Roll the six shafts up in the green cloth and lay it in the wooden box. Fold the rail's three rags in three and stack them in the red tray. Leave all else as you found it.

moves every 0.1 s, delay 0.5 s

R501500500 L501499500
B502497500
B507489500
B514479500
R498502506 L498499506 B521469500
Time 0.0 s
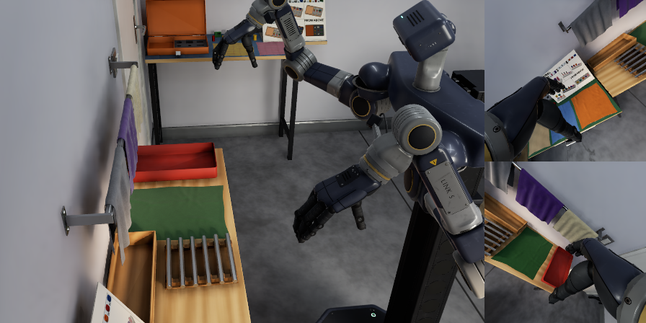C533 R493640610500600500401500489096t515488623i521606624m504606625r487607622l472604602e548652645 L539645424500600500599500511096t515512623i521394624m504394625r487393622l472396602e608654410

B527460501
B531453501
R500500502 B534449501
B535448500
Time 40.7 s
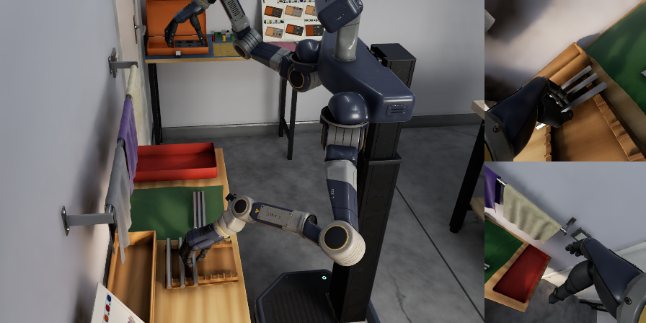C533 R449640660500600500401500488096t515488623i521606624m504606625r487607622l472604602e504652696 L464755517479598497597521514012t515467625i521441626m504440626r487440622l472441610e559697470

L501499500r501505498
L501497500
L501494500t502479492i500511496
L501491500m501505498
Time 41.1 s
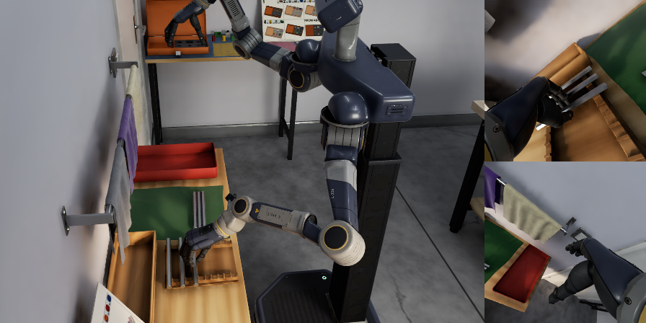C533 R449640660500600500401500488096t515488623i521606624m504606625r487607622l472604602e504652696 L464755517479598497597521514010t515467624i521443625m504442625r487444623l472445610e559697470

L501488501
L499484506500500499500
L497482511500501498500
L495483518500501497500
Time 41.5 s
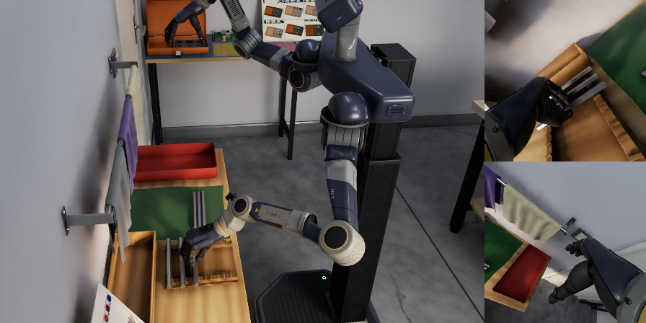C533 R449640660500600500401500488096t515488623i521606624m504606625r487607622l472604602e504652696 L464754517480598497597521513009t515466624i521442626m503442625r487444623l472445610e559697470

L494486524500501496500e469494505
L493492530500501496500e465498509
L492497534500502497500e464503515
L491499541501502497500t500480493r501505498e461506521
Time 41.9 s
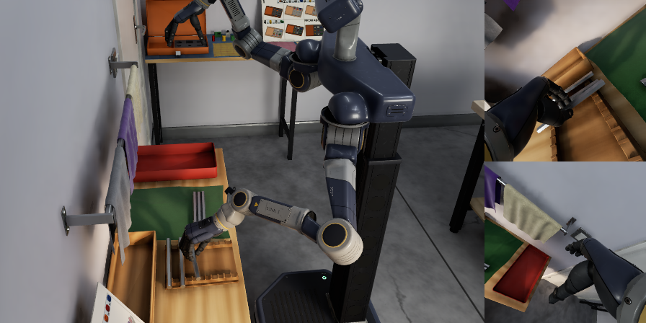C533 R450640660500600500401500488096t515488623i521606624m504606625r487607622l472604602e504652696 L463747519481598498597519513008t516465624i522442626m504443625r487445622l472445610e555694469

L490499545501502497500e459506526
L490500547500502496500e458505530
L491499547500502497500e460503532
L492499544500502497500e466501531
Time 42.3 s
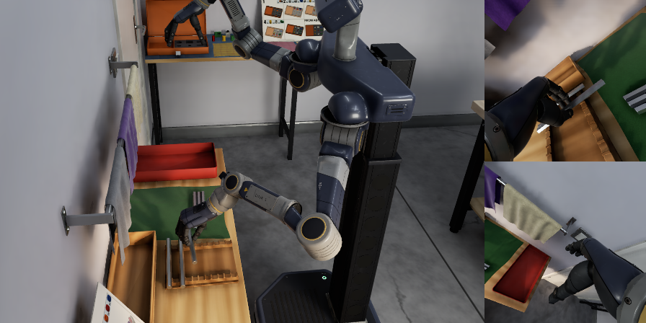C533 R449640660500600500401500488096t515488623i521606624m504606625r487607622l472604602e504652696 L459744532487599498598513511008t516465624i522442626m504443625r487446622l472445610e541693473

L493499538500502498500e472500529
L495501533501502498500e478500526
L496503529501502498500e482500524
L496506527500502498500e484501524
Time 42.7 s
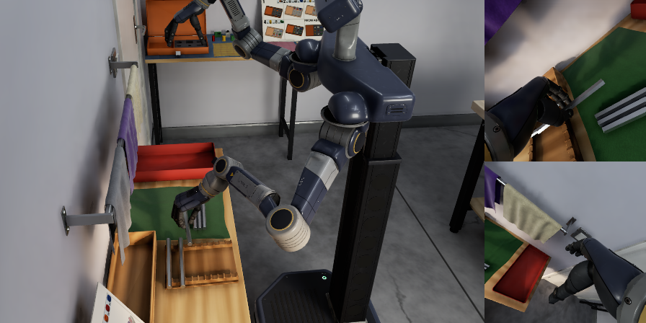C533 R449640660500600500401500488096t515488623i521606624m504606625r487607622l472604602e504652696 L455744552492600499599508508008t516466625i522442626m504443625r488446622l472445610e523695485

L496510526500502498500t499480492e487502523
L496512524501502499500e490503521
L497512520501502499500
L499511514
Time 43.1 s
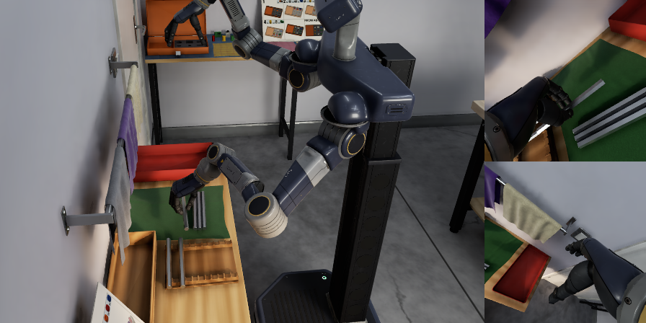C533 R449640660500600500401500488096t515488623i521606624m504606625r487607622l472604602e504652696 L451745568496600500600504505008t516466625i522442626m504443625r488446622l472445610e513695496

L500511509t503490497r499500500l500501500
L500511504500500500500t503491497i499507498r500499500
L501510500t501505504i499501502m500502502r500499501l500501500
L501510499t500504503i499502501
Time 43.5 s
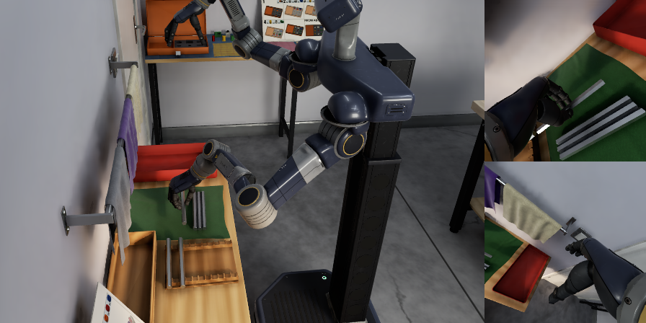C533 R449640660500600500401500488096t515488623i521606624m504606625r487607622l472604602e504652696 L449750578499600500600501502000t514455621i521447624m504446623r488449621l472445610e508696506

L501509499t500501502i500503500m500503501
L502510499t501495498i500506498m500501499
L502508499t502487495i499509497m500501500
Lt503479491i499512495m500501500
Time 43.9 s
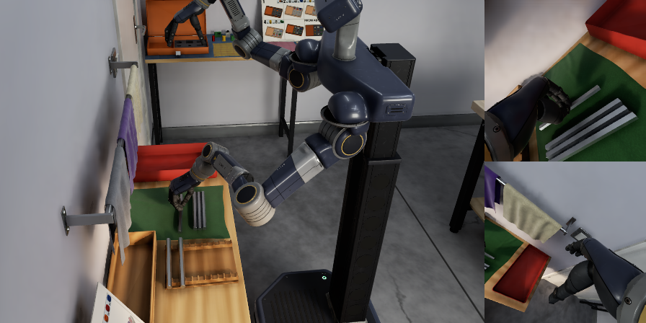C533 R449640660500600500401500488096t515488623i521606624m504606625r487607622l472604602e504652696 L449755581500600500600500502000t515456622i521446626m504446624r488449621l472446610e507698509

L502508498t503483494i499511496r500504500l500503500
Lt502489496i499508497m500501500l500504500
Lt502494498i499505498m500500501
hold
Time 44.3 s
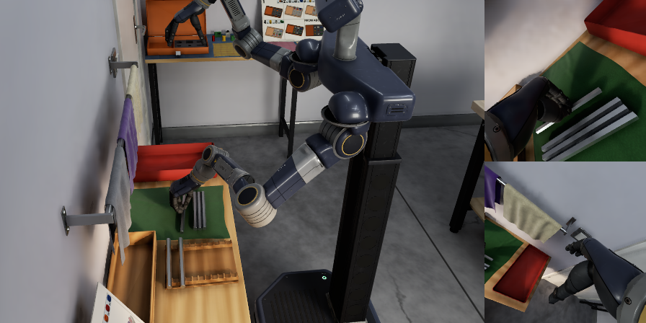C533 R450640660500600500401500488096t515488623i521606624m504606625r487607622l472604602e504652696 L448756581499600500600501502000t514458624i521449626m504450623r488449621l472447610e508699509

Lt502499499i500498500m500495501r499495501l499496500
Lt502508500i501489501m500489501r499490501l499490501
Lt501514500i501484501m500484502r499478502l500484500
Lt501514500i500484500m500487501r500483501
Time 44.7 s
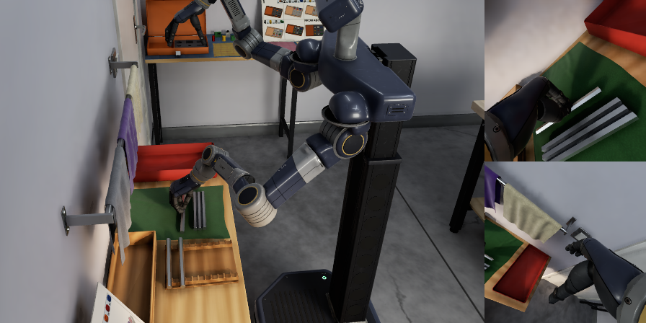C533 R450640660500600500401500488096t515488623i521606624m504606625r487607622l472604602e504652696 L449756581499600500600501502000t514458624i521451625m504450623r488453621l472450610e508699509

Lt501513501i499489499r501491499l501494499
Lt500505501l501494499
Lt500500501
L502498499500500500500
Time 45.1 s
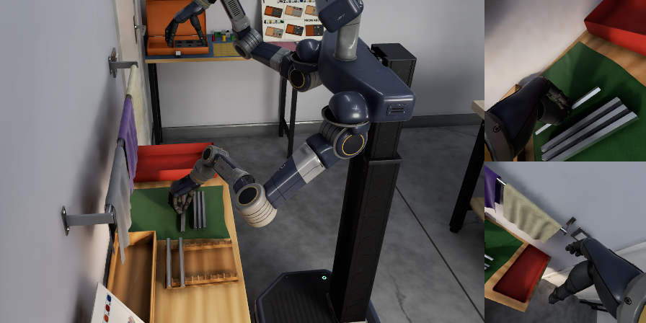C533 R450640660500600500401500488096t515488623i521606624m504606625r487607622l472604602e504652696 L449757581499600500600501502008t515464623i522443626m504440625r487441623l471441610e508699509

L501499499500499497500
L499498500500499494500i500501500
L499498500500498491500e492491507
L499497500501496488500
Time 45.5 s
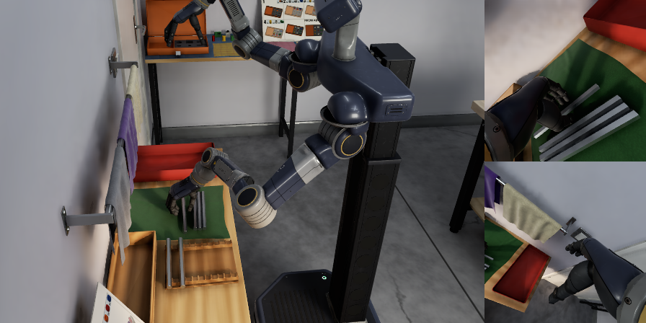C533 R449640660500600500401500488096t515488623i521606624m504606625r487607622l472604602e504652696 L449759581500600500600500502028t515475625i521432625m504432625r488433622l473431609e508700509

L500496501501497487500
L500497500500497488500
L501498500500498490500
L503498500501498491500
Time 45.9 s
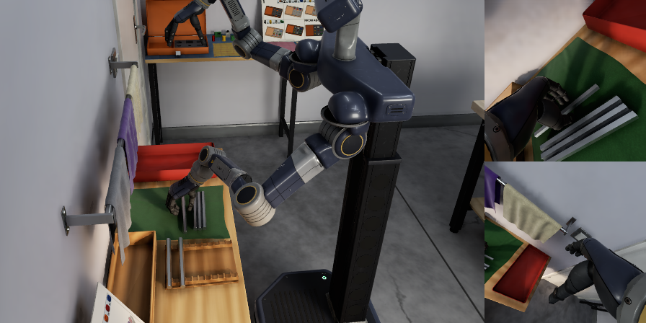C533 R449640660500600500401500488096t515488623i521606624m504606625r487607622l472604602e504652696 L449758581508600500600492504027t515474625i521433625m504432625r488432622l473430609e506698511

L504498500501499493500
L505498500501499495500
L507499501
L508500500500500499500
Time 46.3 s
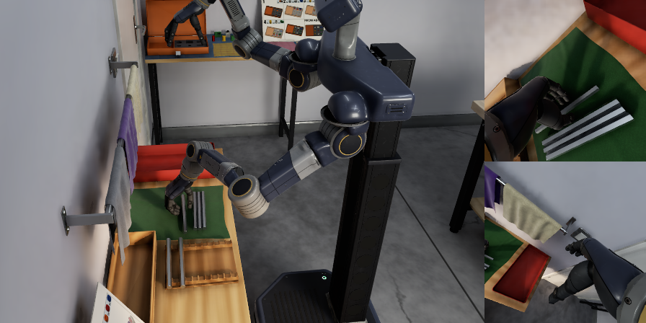C533 R449640660500600500401500488096t515488623i521606624m504606625r487607622l472604602e504652696 L449757581526597502596474508026t515474625i521433625m504432625r488432622l473430609e503695515

L509500500
L510499501
L509500500
L508500500
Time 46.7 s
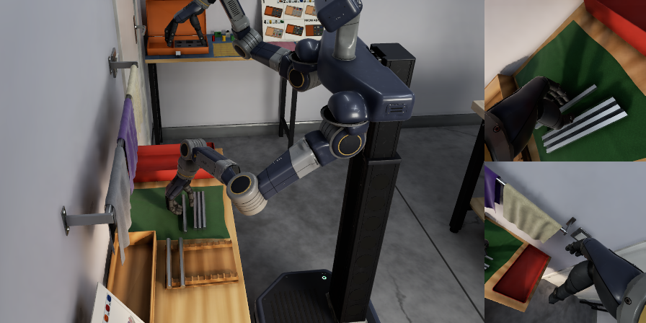C533 R449640660500600500401500488096t515488623i521606624m504606625r487607622l472604602e504652696 L451757582534594504594466509026t515474625i521433625m504432625r488432622l473430609e503695516

L507500500e499498498
L505500500
L503499499
hold
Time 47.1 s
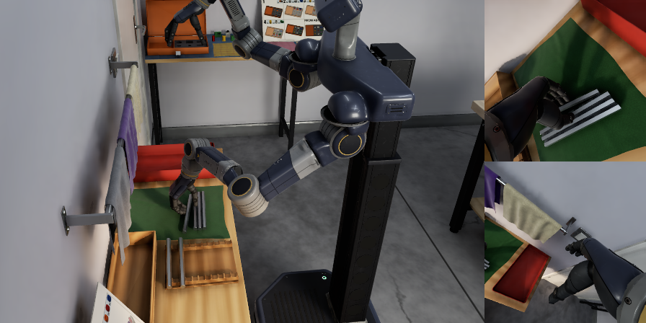C533 R449640660500600500401500488096t515488623i521606624m504606625r487607622l472604602e504652696 L455757583534594503594466509027t515474625i521433625m504432625r488432622l473430609e504696515

hold
hold
L501495499500499502500i500500501
L501490499500499503500
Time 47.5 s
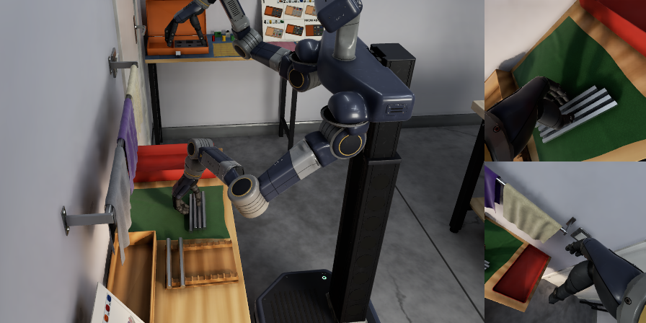C533 R449640660500600500401500488096t515488623i521606624m504606625r487607622l472604602e504652696 L457757583534594503594466509027t515474625i521433625m504432625r488432622l473430609e504696514

L501485498500499504500
L500483496499499506500
L500483491499500507500i500500499
L501484485499500507500
L502485475499500507500
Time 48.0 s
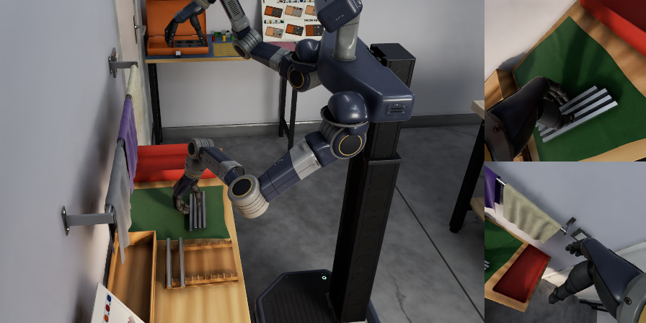C533 R449640660500600500401500488096t515488623i521606624m504606625r487607622l472604602e504652696 L457755583533594503594467510027t515474625i521433626m504432625r488432622l473430609e504695514

L502487468500500508500e513497470
L501490464500500509500e517498467
L501493461499500509500e521500467
L501496460499500509500e525502468
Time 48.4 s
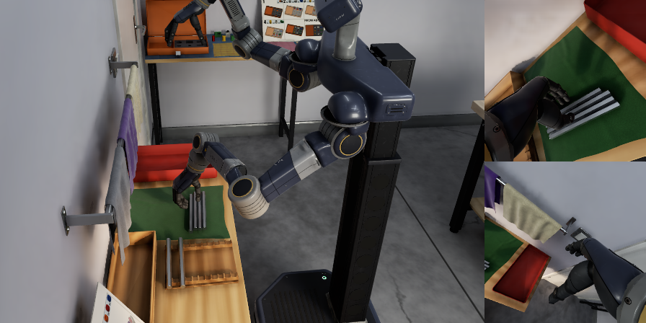C533 R449640660500600500401500488096t515488623i521606624m504606625r487607622l472604602e504652696 L456749580524597503596476511027t515474625i521433625m504432625r488432622l473430609e505694509

L499498458499499510500e529502468
L498500454499499511500e533502468
L498501452498499511500e537502469
L499501451498499510500e539501472
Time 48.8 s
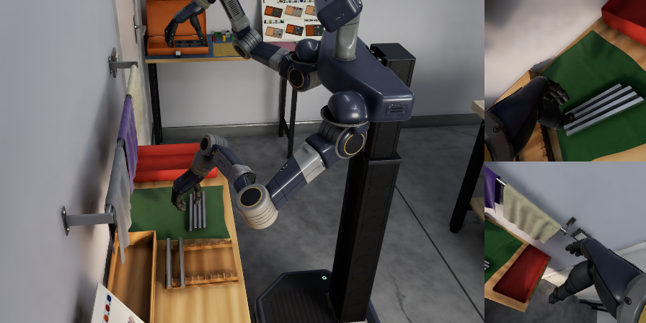C533 R449640660500600500401500488096t515488623i521606624m504606625r487607622l472604602e504652696 L456744566511599501599489511027t515474625i521433625m504432625r488432622l473430609e513694495

L499501453499499509500e539500476
L500501458499499508500e535499481
L501502463499499506500e530498485
L502505468500500504500e526498489
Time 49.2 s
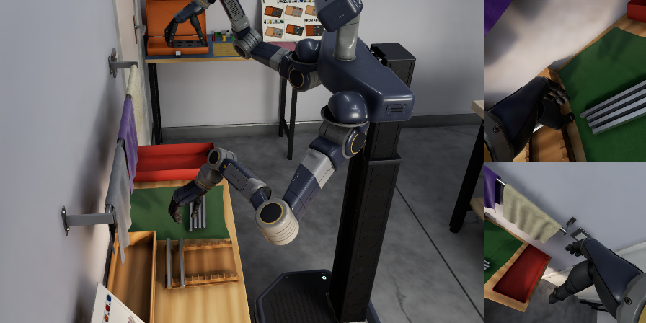C533 R449640660500600500401500488096t515488623i521606624m504606625r487607622l472604602e504652696 L455743547496600500599504512027t515474625i521433625m504432625r488432622l473430609e528695481

L503509473500500502500e522498492
L503511479
L503513485500500501500
L502512493
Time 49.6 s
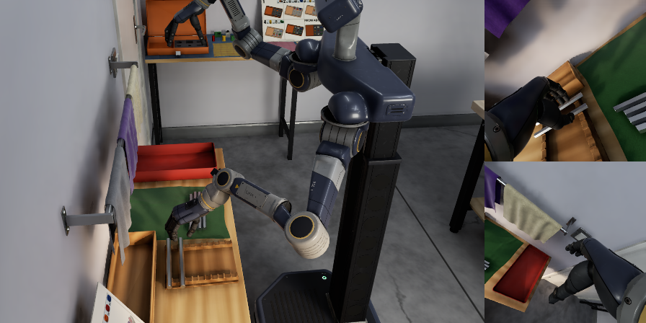C533 R450640660500600500401500488096t515488623i521606624m504606625r487607622l472604602e504652696 L454744528483598497598518514027t515474625i521433625m504432625r488432622l473430609e544694473

L501511498
L501510500
L501509500
L501506499
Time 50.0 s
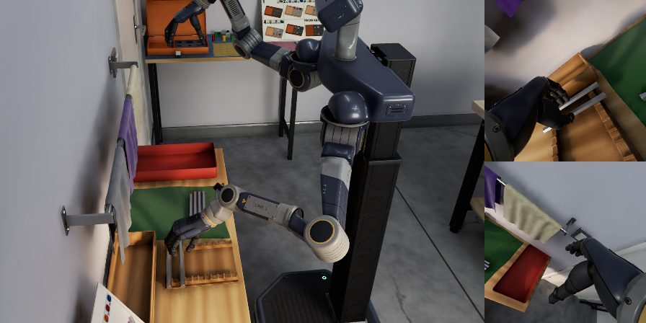C533 R450640660500600500401500488096t515488623i521606624m504606625r487607622l472604602e504652696 L455748517480598497597520514027t515474625i521433625m504432625r488432622l473430609e552694470

L501504500
hold
hold
hold
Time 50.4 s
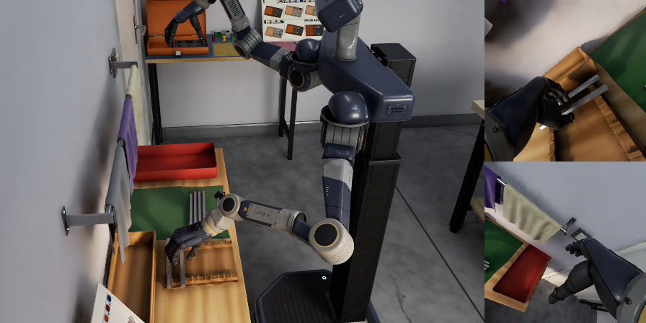C533 R449640660500600500401500488096t515488623i521606624m504606625r487607622l472604602e504652696 L455753516479598497597521513027t515474625i521433625m504432625r488432622l473430609e553697472

L500499500t500493499i500504500m500505500r500505500l500505500
L499499499
Lt500494500i500504500m500505500r500505500l500505500
L500500500t500497500i500504500m500505500r500505500l500504500
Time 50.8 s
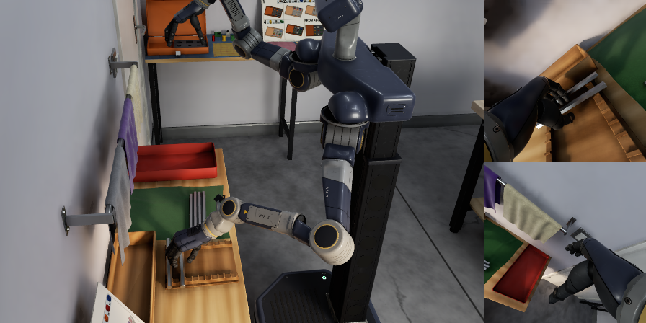C533 R449640660500600500401500488096t515488623i521606624m504606625r487607622l472604602e504652696 L455755516479598497597521514027t515474625i521433625m504432625r488432622l473430609e553698472

Lt500497500i500504500m500505500r500505500l500504500
Lt500501500i500504500m500505500r500505500l500504500
Li500504500m499500500r500506500l500504500
Li500504500r500503500l500504500
Lt500498500i500499500m500501500l500505500
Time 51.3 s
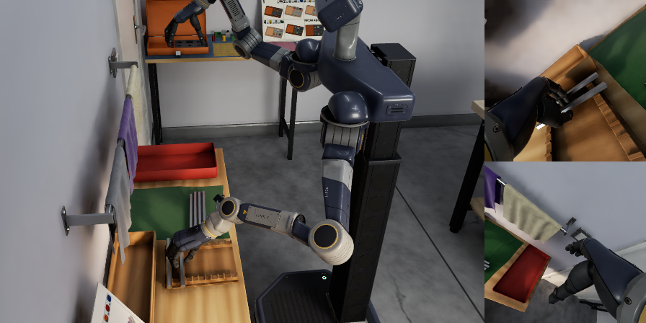C533 R449640660500600500401500488096t515488623i521606624m504606625r487607622l472604602e504652696 L455755516479598497597521514014t515467624i521438625m504438625r488439622l472436609e553698472

Lt501490497i500502499m501504499r500503499
Lt502483494i500506497m501506498
L501497500t502479492i499510496m500506497r500504498
L501494500t502481493r501505498
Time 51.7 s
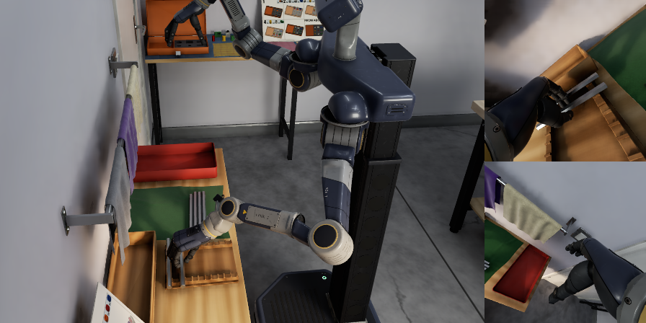C533 R449640660500600500401500488096t515488623i521606624m504606625r487607622l472604602e504652696 L454755516479598497597521513013t515469625i521442625m504440625r488444622l472441609e553698472

L501490500
L501487501e495491496
L502484505500500499500t501482494
L504482512500501498500t500482494i500511497r500502499
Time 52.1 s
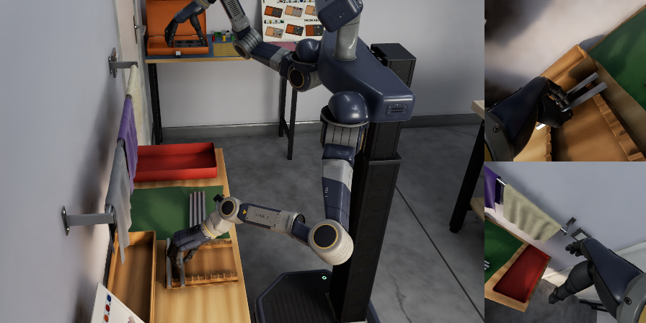C533 R449640660500600500401500488096t515488623i521606624m504606625r487607622l472604602e504652696 L455754516479598497597521513009t515466624i521442625m504442625r487443623l472445609e553698472

L506483519500501497500
L507487526500501496500
L507493531501501496500t502491496m500502500l500502500e477500507
L508497536501502496500t500506503i500500501m500499502r500501501e475503511
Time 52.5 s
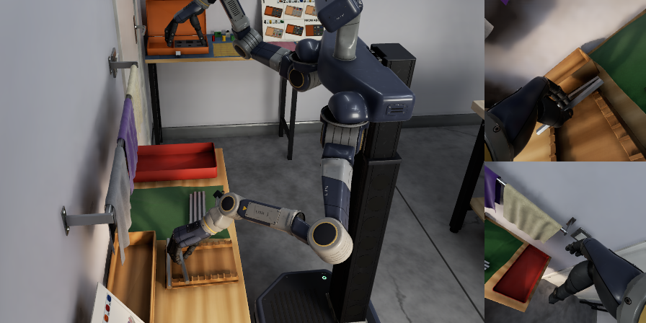C533 R450640660500600500401500488096t515488623i521606624m504606625r487607622l472604602e504652696 L455749517480598497597520513008t516465624i520442625m504443625r488446622l472445609e551694471

L509499542500502496500t500505503i500502501m500501502e471507517
L509500547500502496500t500503503i500503501m500502502e468509522
L508500550500502497500t500498501i500504500e466509526
L508500549500502497500t500498500i500502499m500501500e466508529
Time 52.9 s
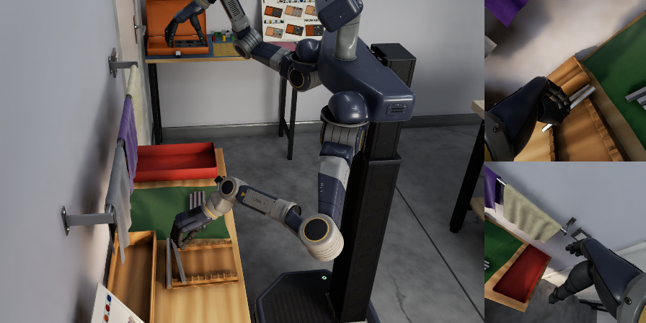C533 R449640660500600500401500488096t515488623i521606624m504606625r487607622l472604602e504652696 L457744527485599498598515512000t515455621i521446624m504447623r488448621l472445609e544693472

L507499545501502497500t501491497i500507498m500503499e470507529
L506499540501502497500t502484493i499510496m500505497e474505528
L505500534500502497500t502480492i499512495m501506497e478503526
L504502530500502498500i499512495e482502524
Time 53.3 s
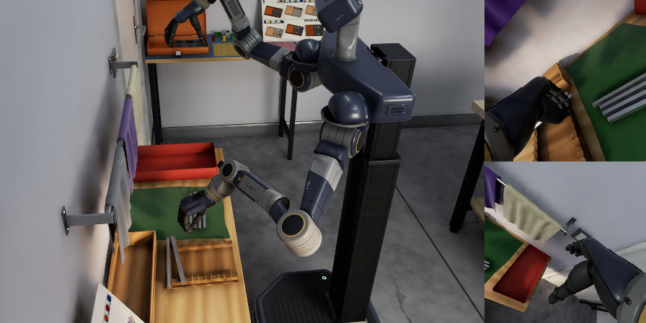C533 R449640660500600500401500488096t515488623i521606624m504606625r487607622l472604602e504652696 L460744547491600499599509509000t515460624i521448626m504449626r488449622l472447609e530696481

L504503529500502498500t503483493
L503504527500502498500m500504498
L502505524501502498500
L502506520
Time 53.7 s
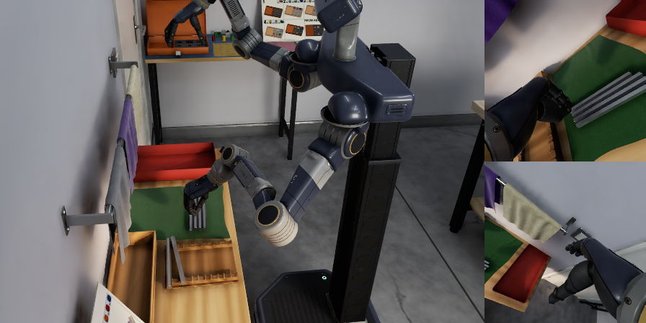C533 R449640660500600500401500488096t515488623i521606624m504606625r487607622l472604602e504652696 L463744565496600499600504506000t514456623i521449626m504451624r488449622l472447609e518699493

L502506514500501499500
L502506509
L501507504e498500503
L501508501
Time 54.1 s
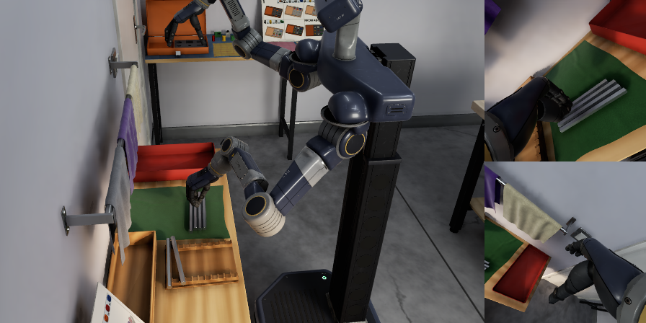C533 R449640660500600500401500488096t515488623i521606624m504606625r487607622l472604602e504652696 L463746578499600500600501503000t515455623i522448626m504451625r488449622l472447609e512700502

L501509499
L501510499
L501508499
L501505499
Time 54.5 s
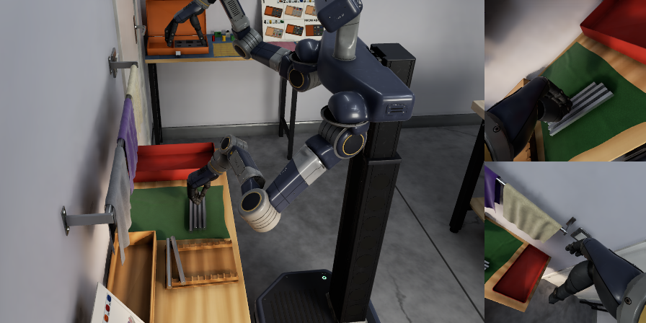C533 R449640660500600500401500488096t515488623i521606624m504606625r487607622l472604602e504652696 L464749583500600499600500502000t515455623i522448626m504451625r488449622l472447609e511701506

L501502499
hold
hold
L501494498t502487494i498509496m500502498r499499500l500499501
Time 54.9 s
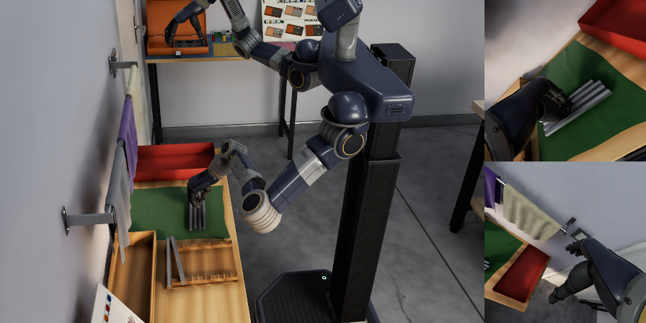C533 R449640660500600500401500488096t515488623i521606624m504606625r487607622l472604602e504652696 L464753582500600499600500502000t515455623i522448626m504451625r488449622l472447609e512703507

L500488496500499501500t501500499i499499499m500493501r499492501l499492501
L499483493t500516501i499487500m500485501r500488500l500485500
L498482491500498501500t500520502i500482501m500480503r500484500l500488500e498492493
L497483485500497502500i500486500m500488500r500490499l501490499e500492489
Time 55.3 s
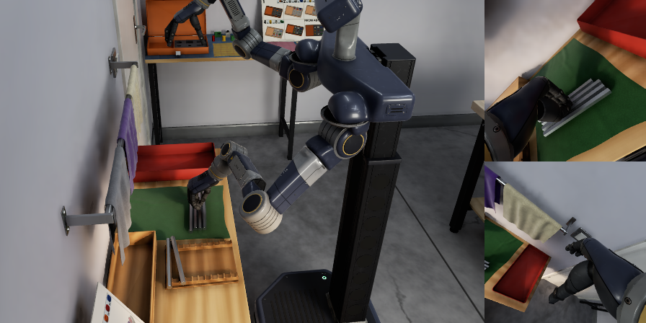C533 R449640660500600500401500488096t515488623i521606624m504606625r487607622l472604602e504652696 L464754582500600500600500502000t515455623i522448626m504451625r488449622l472447609e512703507

L497486478500497502500m500494499r500493500l501494500e505494483
L496488470500497502500t500503500e511496477
L496488464500497503500r500499500e515496473
L496491461500497503500e518496472
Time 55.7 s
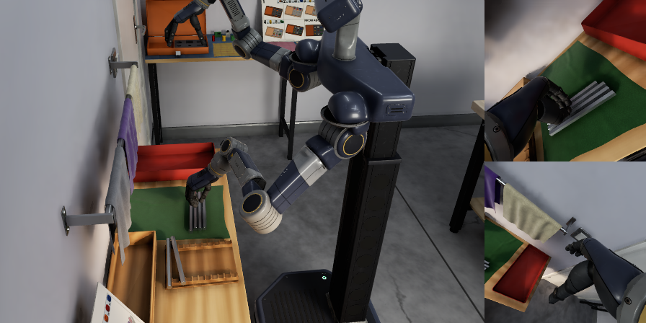C533 R449640660500600500401500488096t515488623i521606624m504606625r487607622l472604602e504652696 L463748580499600500600501504016t515467624i521437626m504436626r487437622l472434610e511701505

L496494461500497502500e519496474
L496497463500497502500e521496476
L497499463499497503500e522497478
L497500462499497504500e524497478
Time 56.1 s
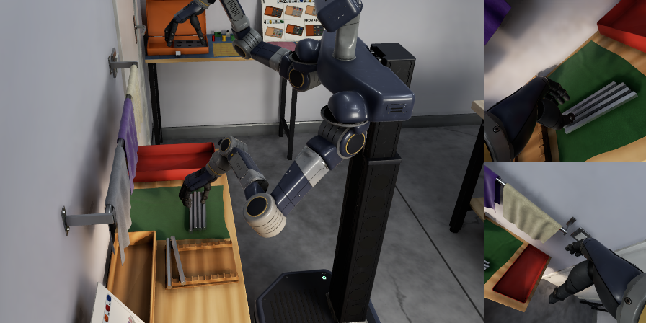C533 R449640660500600500401500488096t515488623i521606624m504606625r487607622l472604602e504652696 L461742568495600499600505508030t515475625i522431626m504431625r487430622l473428610e516699495

L497500460499497504500e526497478
L497499459500497504500e528496480
L497499460500497504500e527495482
L497499462499497504500e525495485
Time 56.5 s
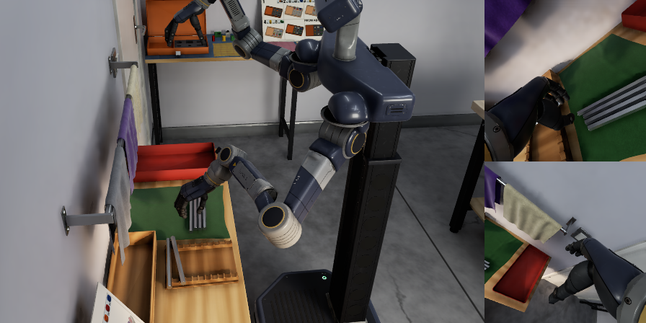C533 R449640660500600500401500488096t515488623i521606624m504606625r487607622l472604602e504652696 L459741551491600499599509513030t515475625i522431626m504430625r487430621l473428610e526697485

L497500465499497503500e523496488
L498500470499498503500e520496490
L499500475500498503500e516497492
L499500482
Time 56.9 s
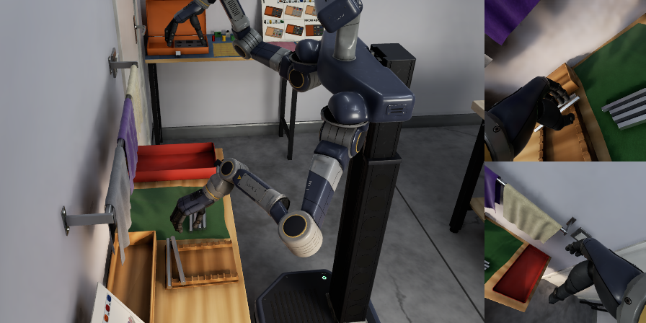C533 R449640660500600500401500488096t515488623i521606624m504606625r487607622l472604602e504652696 L457741534485599498597515517030t515475625i522431626m504430625r487430621l473428610e538695476

L499499488500499501500
L500499494
hold
hold
